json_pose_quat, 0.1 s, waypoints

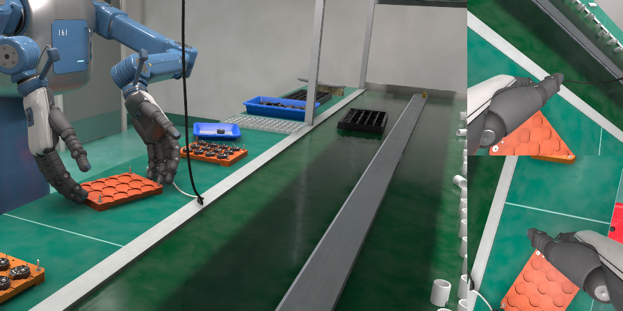R 700 -533 852, 50 67 -55, 4 -65 -76, 22, tips 98 125 123, 43 165 166, 7 172 178, -28 162 170, -61 140 145. L 744 -444 851, 13 -90 -42, -74 -37 56, 25, tips 97 -124 123, 43 -165 166, 8 -176 176, -27 -164 169, -61 -140 146. Camera 1416 -1419 1196, -37 88 -28, 91 40 5
{"right": {"position": [0.700, -0.533, 0.852], "rotation": [0.406, -0.876, 0.092, -0.245], "gripper": 0.022, "thumb": [0.098, 0.125, 0.123], "index": [0.043, 0.165, 0.166], "middle": [0.007, 0.172, 0.178], "ring": [-0.028, 0.162, 0.170], "little": [-0.061, 0.140, 0.145]}, "left": {"position": [0.744, -0.444, 0.851], "rotation": [0.468, 0.782, -0.313, 0.270], "gripper": 0.025, "thumb": [0.097, -0.124, 0.123], "index": [0.043, -0.165, 0.166], "middle": [0.008, -0.176, 0.176], "ring": [-0.027, -0.164, 0.169], "little": [-0.061, -0.140, 0.146]}}

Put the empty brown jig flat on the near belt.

{"right": {"position": [0.702, -0.535, 0.851], "rotation": [0.408, -0.874, 0.090, -0.249], "gripper": 0.025, "middle": [0.008, 0.179, 0.175], "ring": [-0.027, 0.166, 0.168], "little": [-0.061, 0.139, 0.146]}, "left": {"position": [0.745, -0.444, 0.845], "rotation": [0.474, 0.780, -0.308, 0.268], "gripper": 0.024, "thumb": [0.097, -0.125, 0.123], "index": [0.043, -0.166, 0.166], "middle": [0.008, -0.177, 0.176], "ring": [-0.033, -0.172, 0.165], "little": [-0.064, -0.143, 0.144]}}
